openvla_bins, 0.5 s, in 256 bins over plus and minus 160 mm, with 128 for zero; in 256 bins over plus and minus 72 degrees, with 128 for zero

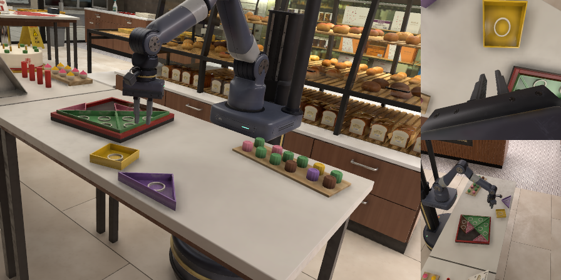R -199 -60 1065, -10 92 37, -99 -10 -4, 22. Base. Camera 1269, 11 -93 -36

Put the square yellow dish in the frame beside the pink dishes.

59 149 82 125 152 137 51 128 128 128
